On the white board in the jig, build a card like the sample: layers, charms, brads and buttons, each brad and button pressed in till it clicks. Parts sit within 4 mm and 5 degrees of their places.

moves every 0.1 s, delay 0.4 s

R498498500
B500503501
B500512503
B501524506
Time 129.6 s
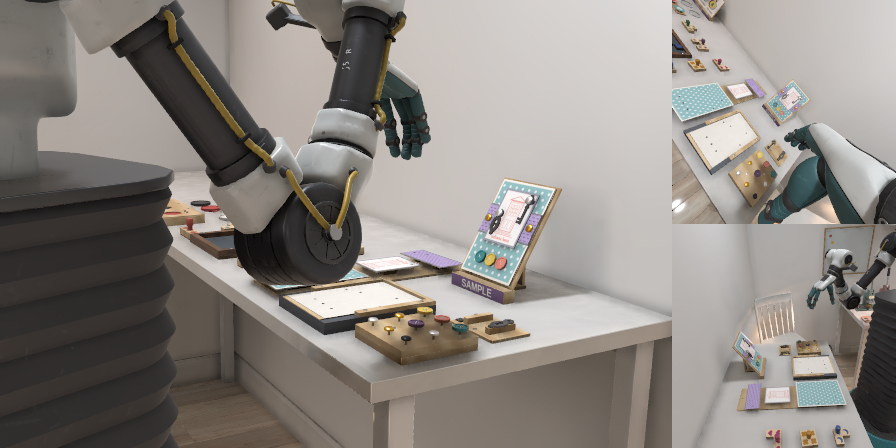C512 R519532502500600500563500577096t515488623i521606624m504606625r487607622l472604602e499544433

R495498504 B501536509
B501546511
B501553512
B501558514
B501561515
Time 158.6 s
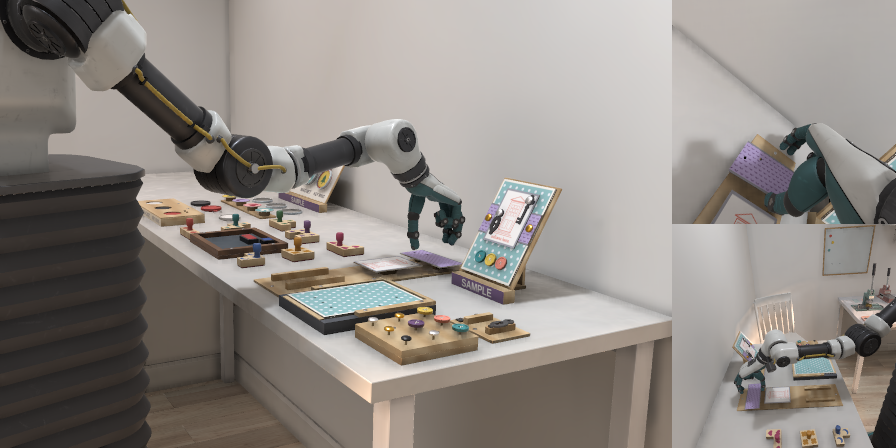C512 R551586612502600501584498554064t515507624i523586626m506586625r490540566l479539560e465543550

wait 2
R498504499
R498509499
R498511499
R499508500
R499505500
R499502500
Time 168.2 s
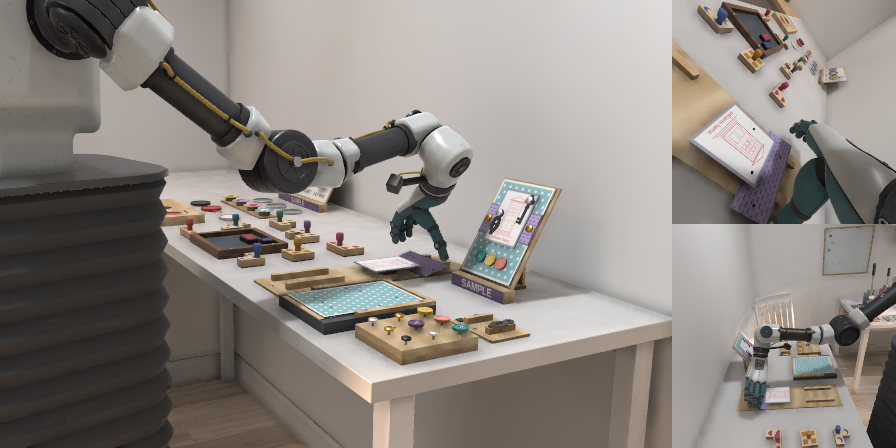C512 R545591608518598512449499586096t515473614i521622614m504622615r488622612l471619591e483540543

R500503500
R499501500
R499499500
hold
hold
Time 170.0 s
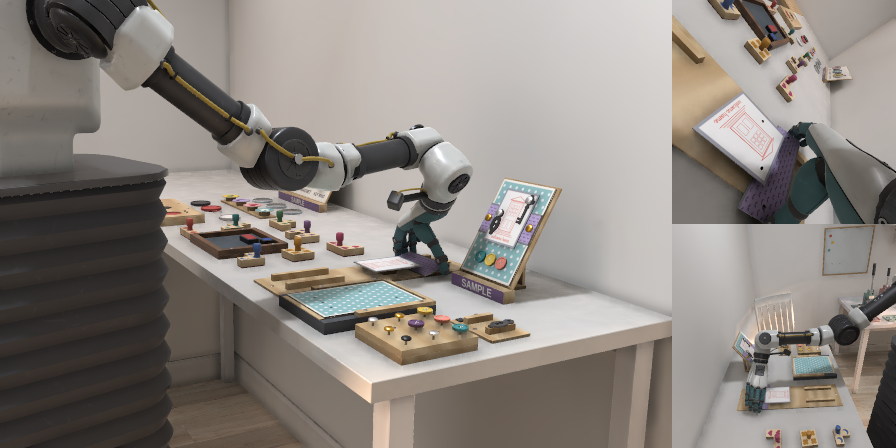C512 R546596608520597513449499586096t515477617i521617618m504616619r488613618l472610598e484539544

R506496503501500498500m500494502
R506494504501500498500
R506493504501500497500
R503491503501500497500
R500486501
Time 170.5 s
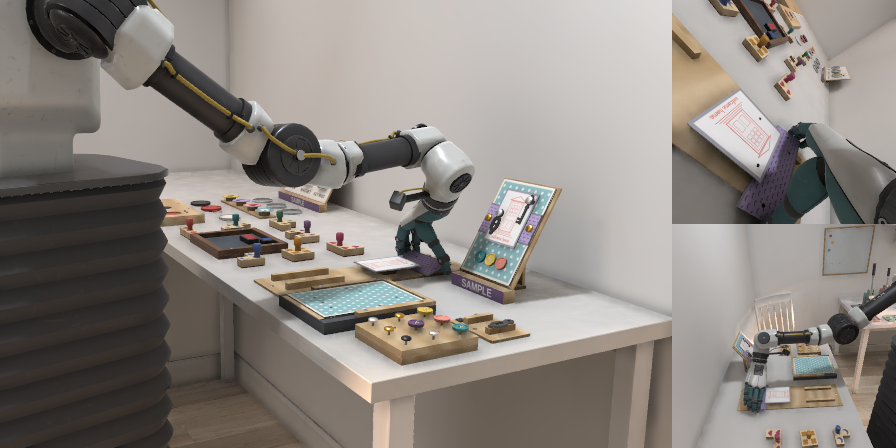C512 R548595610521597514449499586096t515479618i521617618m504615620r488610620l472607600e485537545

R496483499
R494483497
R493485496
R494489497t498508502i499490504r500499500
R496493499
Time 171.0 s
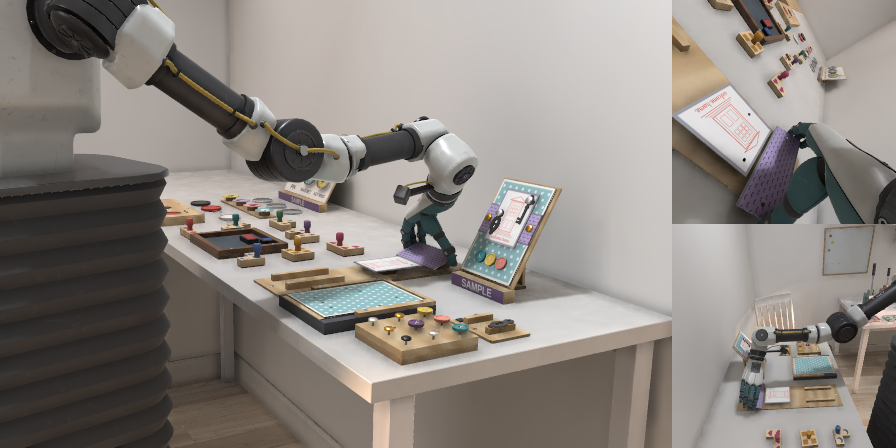C512 R550590611524596515449499586096t516480618i521617618m504616620r488610620l472607600e485537545

hold
R498497500
hold
hold
hold
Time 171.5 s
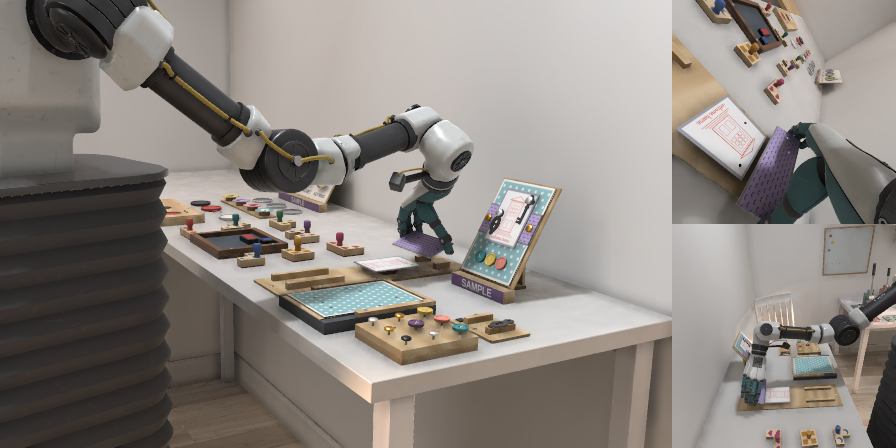C512 R548586610524596515449499586096t516480618i521617618m504616620r488609620l472607600e484540543

R492498493
R484497486
R475496478501501499500t497507502i500490504m501493502
R469494472501501498500
R466495468501500498500
R467494468
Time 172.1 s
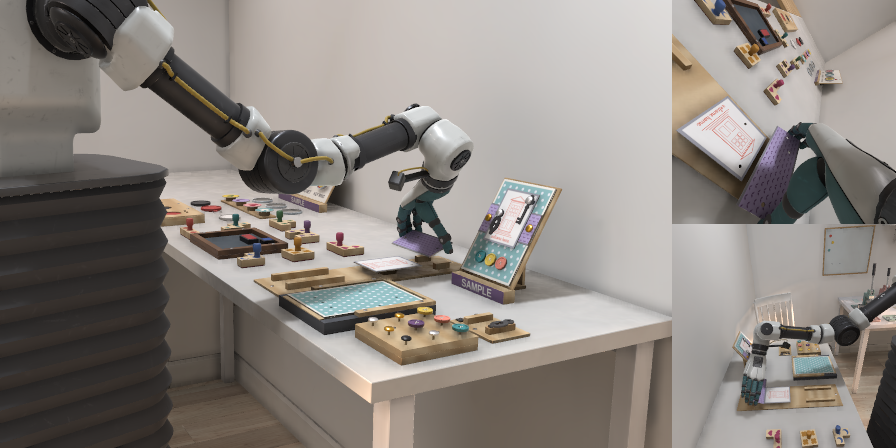C512 R546586608524596515449499586096t515480618i521617618m504616620r488609620l472607600e481544539

R469495466500500499500
R471496463500500498500
R476498460501500498500t500507502m500492502
R481498458501500499500
R486499456501500499500
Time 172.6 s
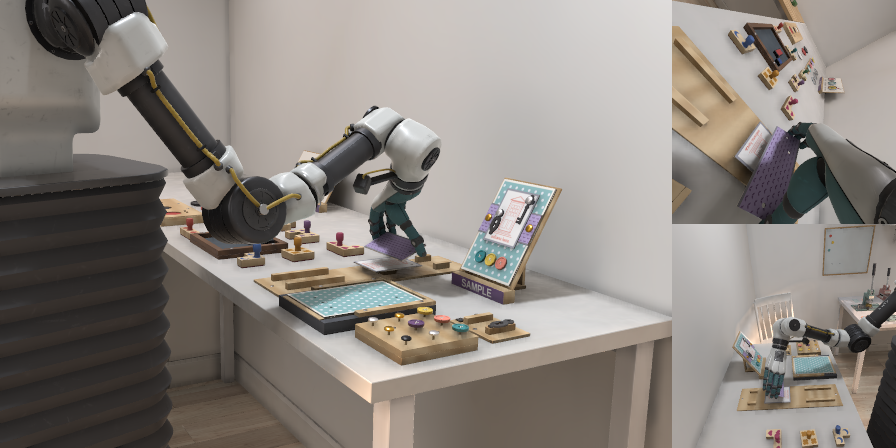C512 R531584592527595517449499586096t514480618i522617618m505616620r488609620l472607600e470559519

R490499455501500499500
R493500456501500498500
R495500458
R495500462500500499500
R496499468500500499500
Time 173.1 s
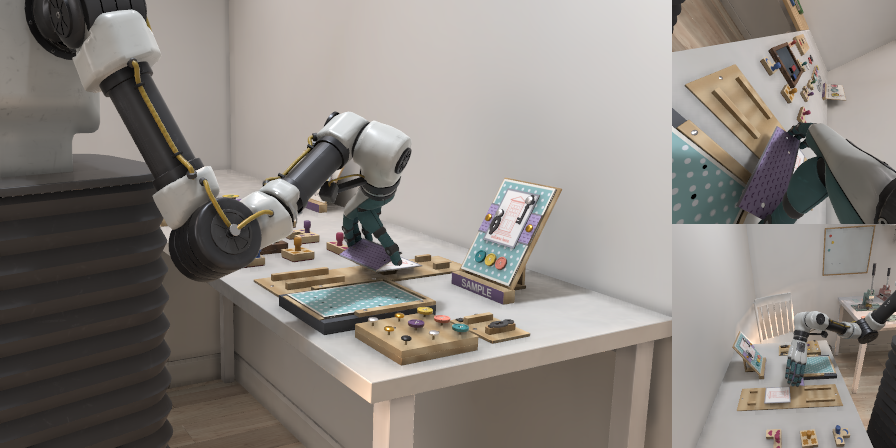C512 R522583570530593518450500586096t515480618i522617618m505616620r488609620l472607600e469557484

R497500473500500499500
R498501479
R498504488
R499507496
R499507500
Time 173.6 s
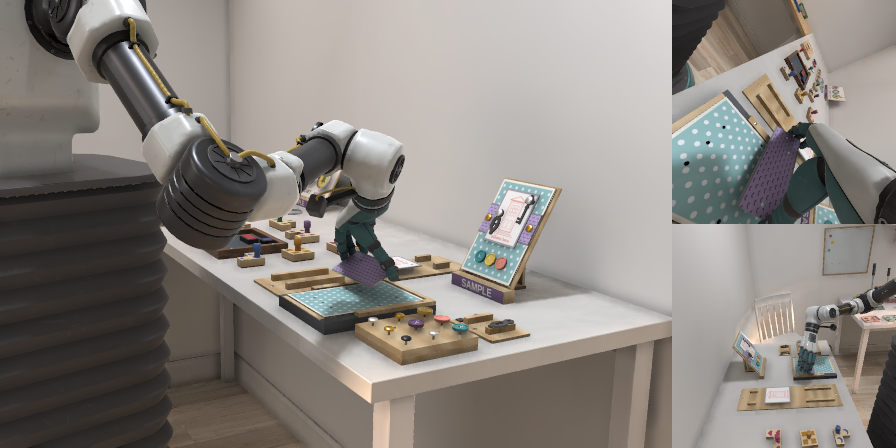C512 R520584550533593519450500586096t515480618i522617618m505616620r488609620l472607600e477528453

R500504501
hold
hold
hold
Rt500506502i499490504
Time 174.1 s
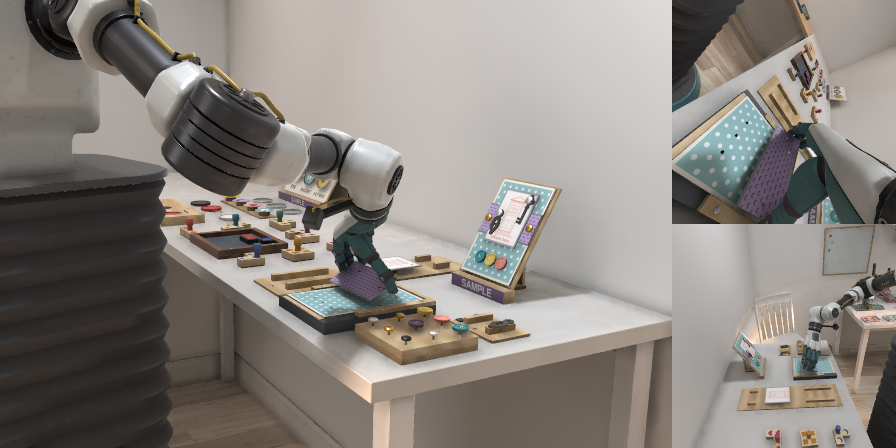C512 R519587545533592519450500586096t515480618i522617618m505616620r488609620l472607600e477523451

hold
R499499501
hold
hold
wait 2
R500499501
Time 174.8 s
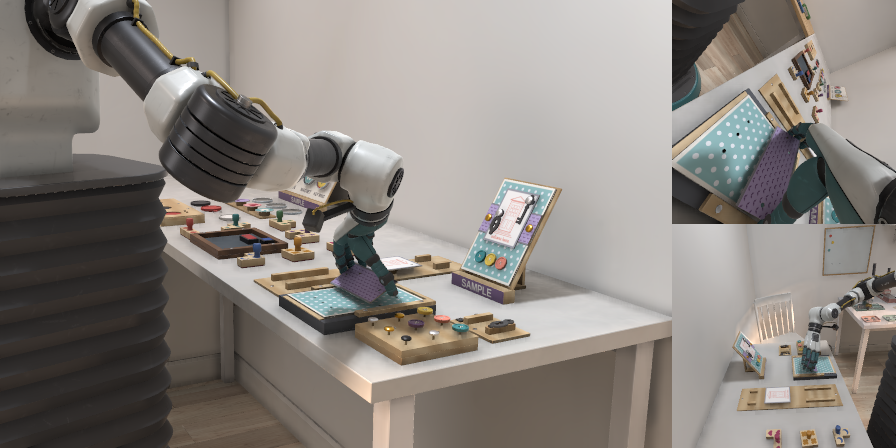C512 R520587545533592519450500586096t516479618i521617618m505616621r488609620l472607600e477524451

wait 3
R500500501499500502500
R500501501498500504500
R500501502497500506500t498506502m500492502
R500502502496500507500
R500502501496500508500
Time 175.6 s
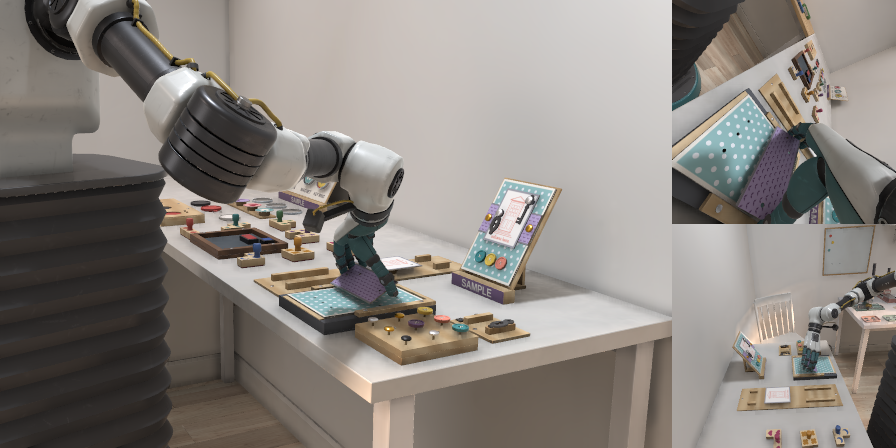C512 R520587545532593519450500586096t516479618i521617618m505616621r488609620l472607600e477525451

R499501501496500507500
R500501501497500506500
R500501501498500505500
R499502501498500503500
R499503501
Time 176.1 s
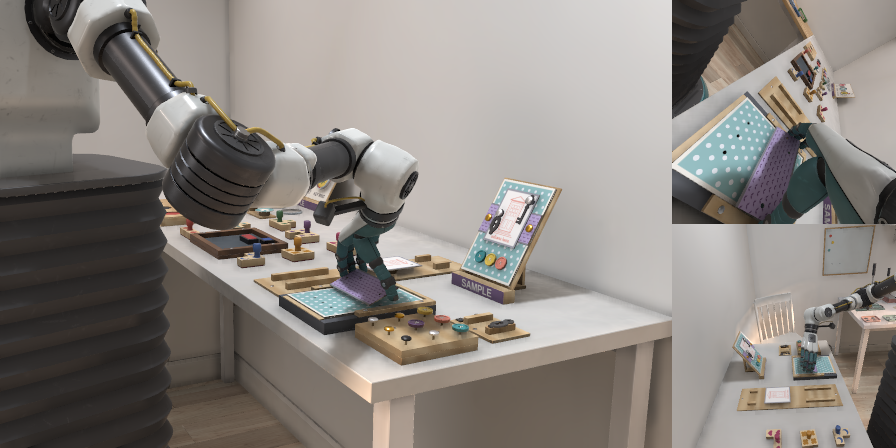C512 R520589545520597513450499586096t515479618i521616618m504615621r488609620l472607600e476533457

hold
hold
hold
hold
hold
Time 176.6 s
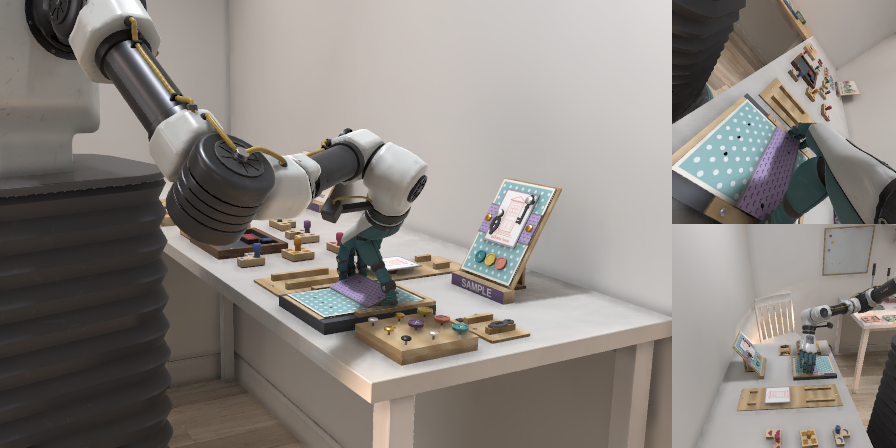C512 R520591545516598510450499586096t515479618i521616618m504615621r488609620l472607600e476538461

Rt496504501i500496502m500496501
Rt500499500i500500501m500500501
Rt500498499i500502499m500502499r500502499l500502498
Rt505495497i500504497m500504497r500505497l500504497
Rt501494495i500505494m500506494r500512492l500510492
Rt498495496i500504496l500509493
Rt498499498i500501499m500502498
Ri500499501r500503498l500502498
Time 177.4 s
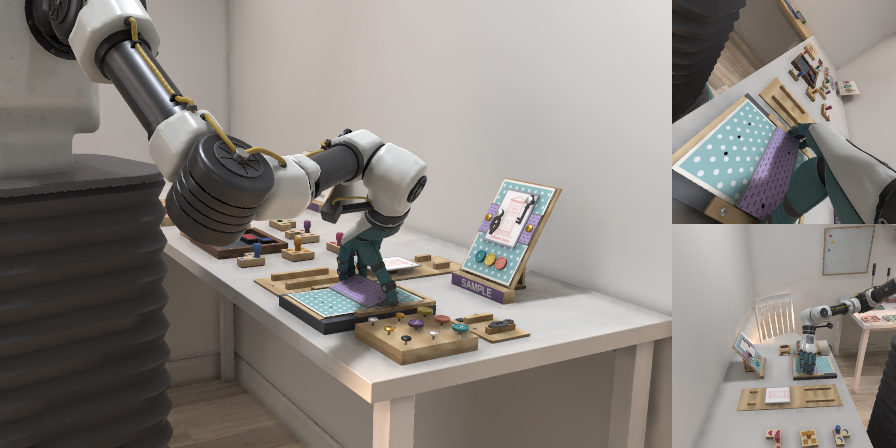C512 R520591545516598510450499586096t515477617i521618618m504617620r488610620l472608600e476538461

R499495501
R499487501t501500500
R499481501
R499479500
R499481501
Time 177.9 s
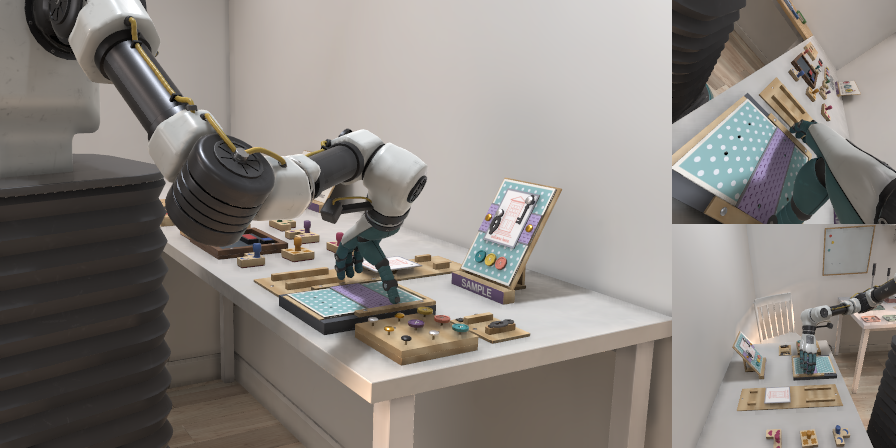C512 R520591545516598510450499586096t514473614i521621614m504622616r488622612l472617592e476537460

R499486501
R499491501
hold
R500498501
hold
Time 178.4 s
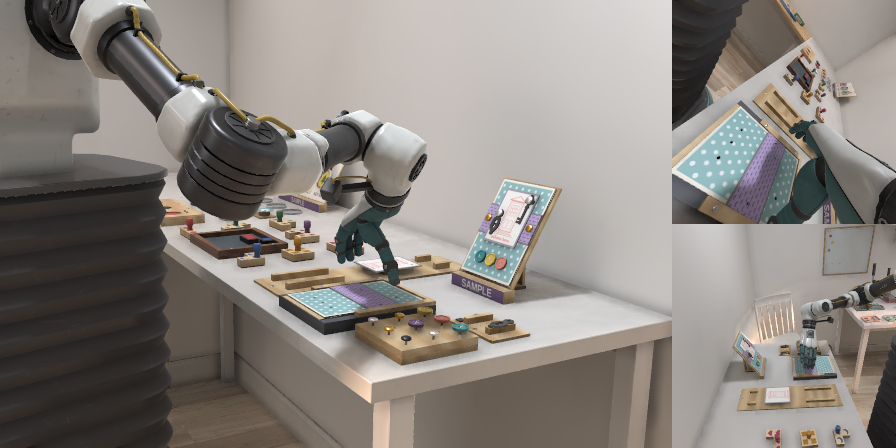C512 R519582545516598510450500586096t515473614i521621614m504622616r488622612l472616593e481528457

hold
hold
Ri500499501
Rt500503503i501496504m500497502r499491503l500501500
Rt502507505i502491507m501493505r499459505l501480511
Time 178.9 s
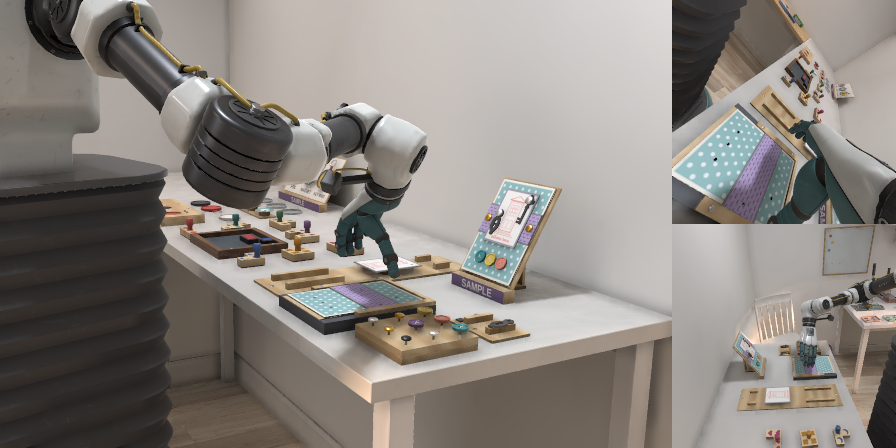C512 R520581545516598510450499586096t515473614i521621614m504622616r488622612l472616593e481527456

Rt502512508i502487509m502488508r501426480l505444509
Rt502512506i501488506m502488507r503432456l506427483
Rt501508504m501491505r502462455l505446457
Rt498504502r501492474l502477461
Rr501499490l501497480
Ri501504499l501500494
R500498505501500499500t500507502i501498500m500495500r500499497
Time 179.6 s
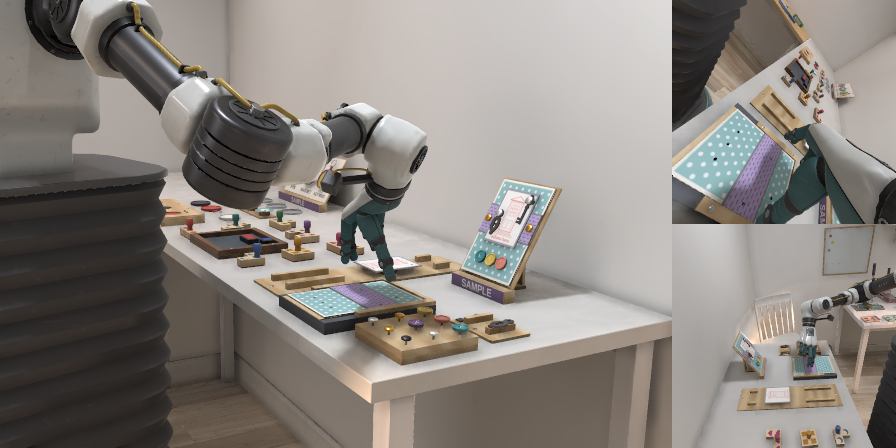C512 R520581545516598510450499586096t517486622i523604625m506608624r489541577l478541581e481527456

R501497512502500497500i501497500
R503496524504500495500t500506501i500497500m500495500r500500499
R505496535505500493500i500502499m500496500
R508496544505500492500i500504498
R509497549504500493500t500499500i500507498m500500499
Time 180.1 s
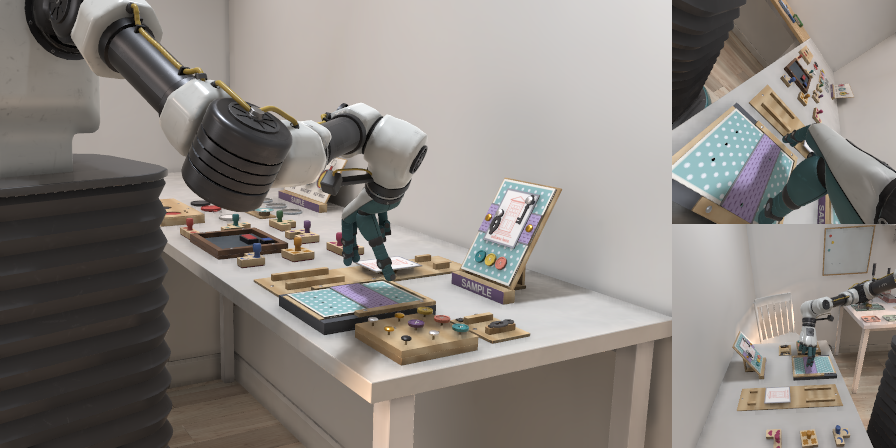C512 R520580547518598511450499586093t515492624i524598627m506603625r490540567l479539560e480529458

R510498551502500497500t500512503i500501500m500494500r500500498l500501498
R510500552500501502500t500501500i501504498m501500500r500500499l500500499
R510501550497501506500i501502498m500501500r499500500
R509503545494500510500i500503498m500503500r500500501
R508503538493500511500t500496499i500503498
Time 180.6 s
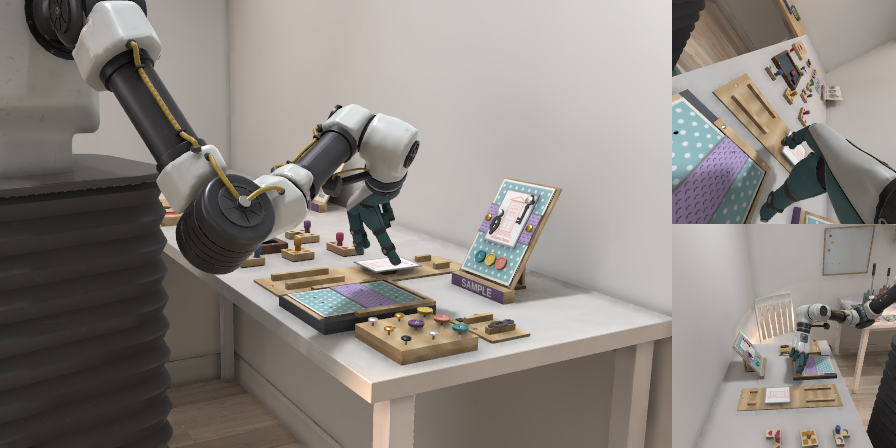C512 R524579569527594519450497586087t515496625i523597627m506598625r490540566l479539560e473555487

R507503532493500511500i500504498
R505502527494500510500t500499500
R504501522495500508500t500512501i500503499m500494500r500500499
R503502518496500506500t501529501i500495501m500486500r500500497l501501498
R502504514497500505500t500498500i501504498m500501500r500500501l500501500
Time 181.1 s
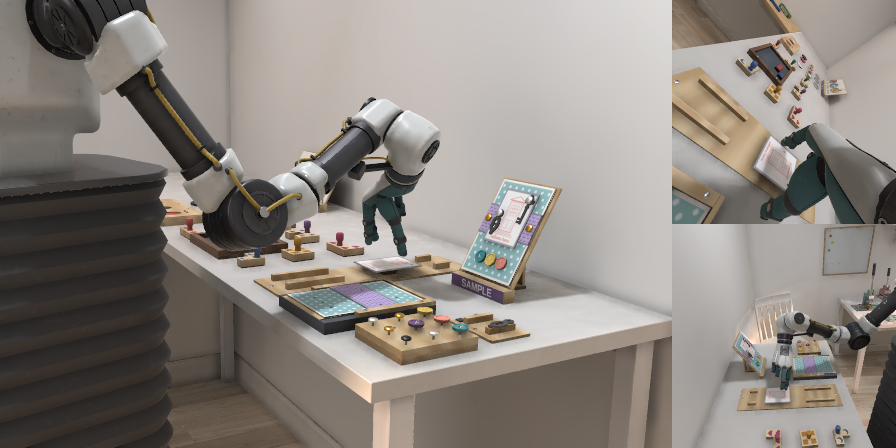C512 R528582591511599509450497587088t515495624i523595627m506599625r490540566l479539559e475555524

R501506509498500503500i501506498r500500501l500500501
R500507504i501508497
R499507501i500506498
R498504500i500505498
R499501500i500506498m500499500
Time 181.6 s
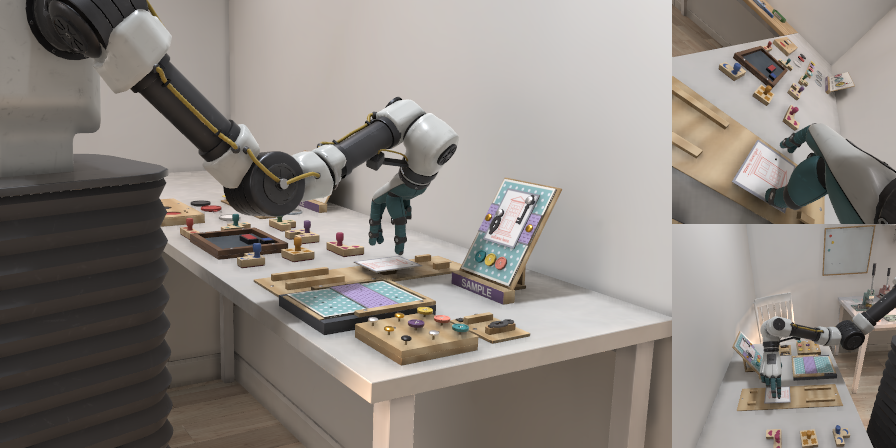C512 R530585600499600502450498587078t515501626i523593628m506596625r490540566l479539559e479547538

R499500500t500515502i500501500m500492500r500500498l500500499
Rt501530501i500494501m500485500r500500497l501500497
Rt501536499i499489501m500483499r500500497
Rt500486498i500505498m500508500r500500502l500500501
Rt499474498r500500502l500500502
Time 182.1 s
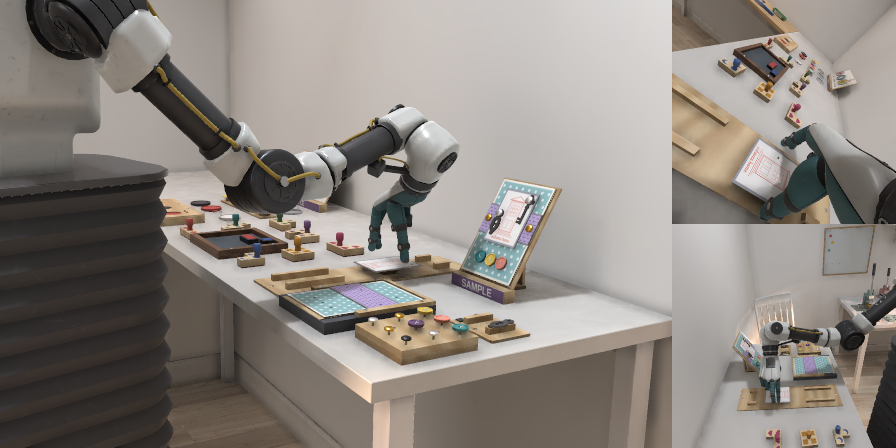C512 R530587600499600502450498587084t515498625i523595627m506597625r490540566l478539560e479547538

hold
Rr500500501
hold
hold
hold
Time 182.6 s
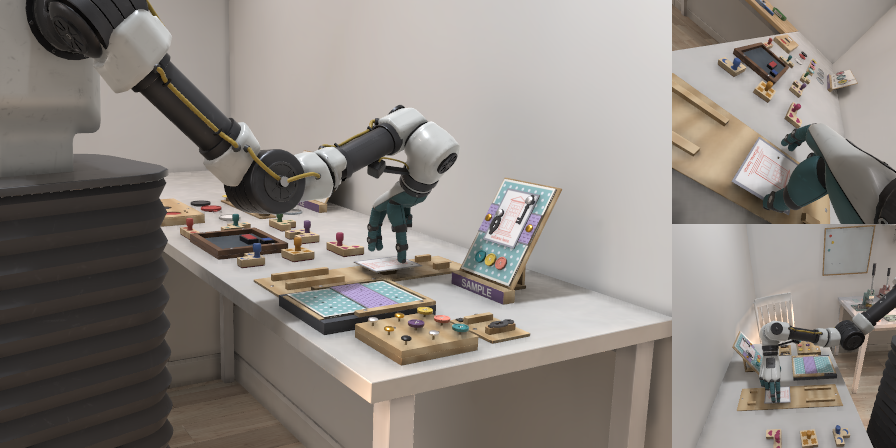C512 R530587600499600502450498587085t515498625i523598626m506598625r490540565l479539559e479547538

R498497499
hold
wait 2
R498504499
R498508499
R498510499
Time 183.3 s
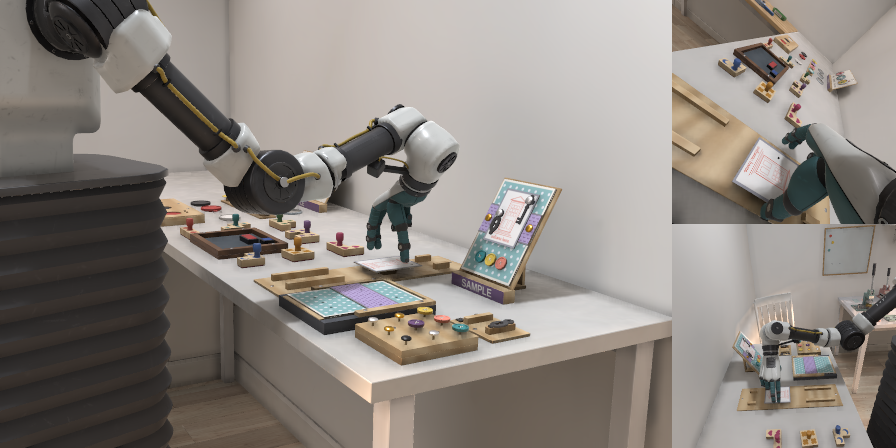C512 R530587600499600502450498587089t515495624i523599626m506599625r490540566l479539559e479547538

R498508500
R498506500
R498503500500500500500
R499500500
hold
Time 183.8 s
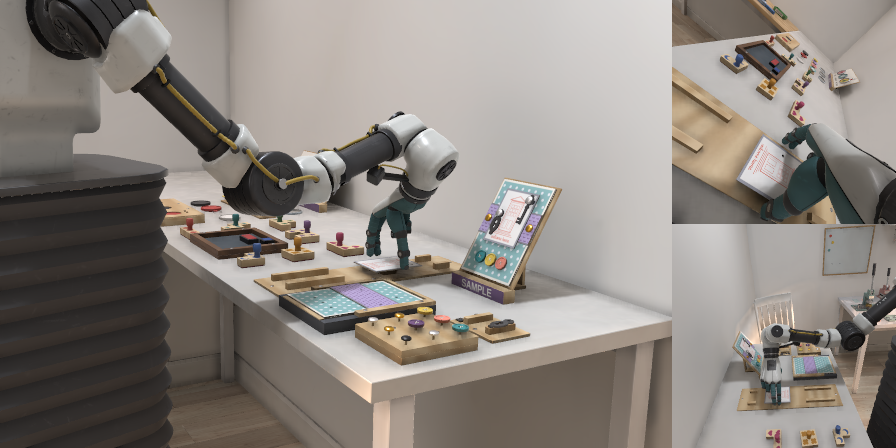C512 R530591600499600502450498587089t515495624i523599626m506599625r490540566l479539559e478548537

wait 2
Rt500505500i500496500m500495500
hold
Rt500505500m500495500
Rt500504500i501497500m500495500
Ri501497500
